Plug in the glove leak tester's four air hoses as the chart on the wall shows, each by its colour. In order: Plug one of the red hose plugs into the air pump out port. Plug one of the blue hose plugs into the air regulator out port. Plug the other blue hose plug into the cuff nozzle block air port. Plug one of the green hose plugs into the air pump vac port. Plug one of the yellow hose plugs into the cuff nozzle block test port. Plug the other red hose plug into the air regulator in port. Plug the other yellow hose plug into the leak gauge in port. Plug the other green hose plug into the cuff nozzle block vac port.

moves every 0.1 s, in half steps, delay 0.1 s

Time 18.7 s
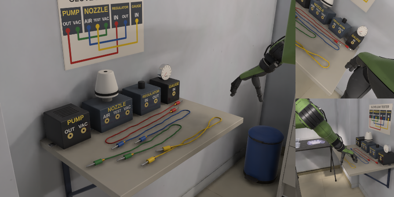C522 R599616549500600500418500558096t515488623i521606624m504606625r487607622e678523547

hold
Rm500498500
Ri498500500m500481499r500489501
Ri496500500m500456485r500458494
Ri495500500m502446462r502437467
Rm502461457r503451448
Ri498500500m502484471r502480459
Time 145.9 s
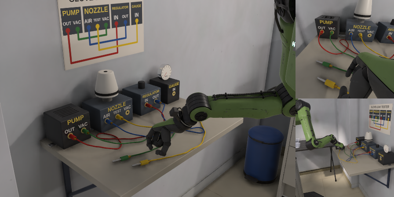C522 R501635471465589470448509585015t517526607i517568607m507544574r490540566e605587468

R461524472496498496500
R465532472496498496500
R476530480496498498500
R489524491
R498512498
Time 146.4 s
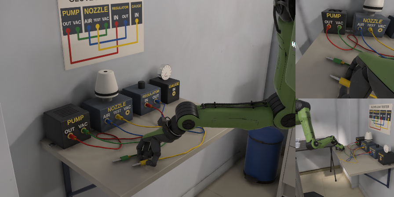C522 R493642465467588466447513584014t517526607i517568607m507544574r490540566e597592459

hold
R500504500500500498500i500500501
hold
hold
Rt500504500i500498502
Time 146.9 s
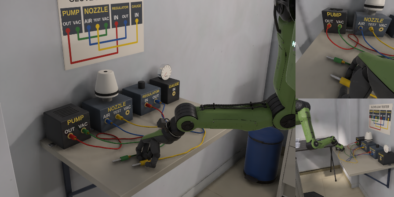C522 R493642465468588466447513584014t517526607i518567607m507544574r490540566e597592459

R502504498t500505500i500496501
Ri500496501
Rt500503499i500495500
Rt500502500i500496501
Rt500502500i500496501
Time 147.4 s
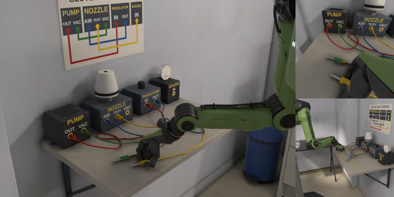C522 R493642465468588466447513584005t517532606i518560607m507544574r490540566e597592459

Rt500499499i500499500
Rt501503497i501496497m500500499r500500498
Rt501508495i501493495m500500497r500500497
Rt501510496i501491496r500500497
Rt501507497i502493497m500500497r500500497
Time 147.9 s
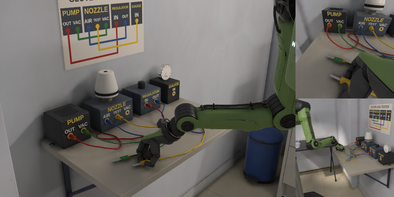C522 R493643465468588466447513584003t518534605i518558606m507544572r490540564e597592459

Rt501508497i502492496m500500497r500500497
Rm500500497r500500497
Rt501510496i501489495m500500497r500501497
Rm500500497r500501497
R500500500
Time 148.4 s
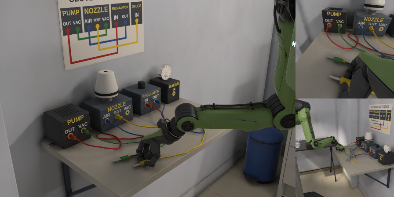C522 R493642465468588466447513584002t518534605i518558607m507544567r490541559e597592459

R503482508500502500500m500500497r500501498
R508462517502506500500
R519448542502516500500t501507497i502492496m500501498r500501499
R532448569504524498500t500503498i501495497m500501498r500501499
R542456590506530497500
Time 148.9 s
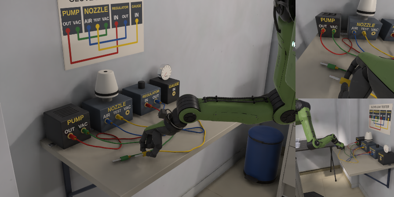C522 R497634473465589471456511589002t518534606i519558608m507545563r490543556e600588468

R545468600506534497500t501505498i501494496
R548478605506536499500t501506498i502492496
R548482607508536499500t501507497i502491495
R548488607510536499500t501506497i501492496
R546492608510536499500t501507497i501492495
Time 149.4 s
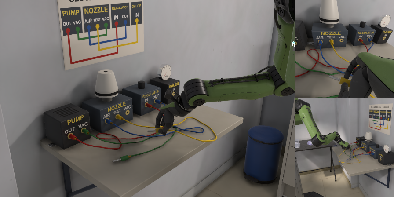C522 R508628497460591487482507598003t518534606i519558608m507545562r490543556e605577486

R548496607512536499500t501506497
R548496607512534501500t501503499i501495497
R548498607512534501500i500495497
R546498608514534500500
R546500606514536500500
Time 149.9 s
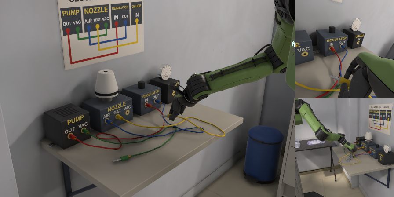C522 R521628528459591510516496599003t518533606i518558608m507545562r490543556e606560501

R546500608514536500500
R544502608514536498500t500505498i501494497
R542502608514534498500
R538502607512534497500t500506497i501493496
R536502607512534497500t501507497i502492496
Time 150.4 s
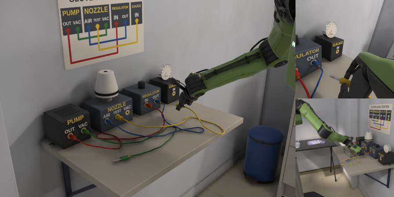C522 R531629554465589530542486589003t518533606i518558608m507545562r490543556e603558503

R529504597508532497500t501508496i502491495
R524504588504530498500t501509495i502490494
R518504576500526498500t501511495i501489494
R513504567498522498500t501510495
R506504558496518498500i502489493
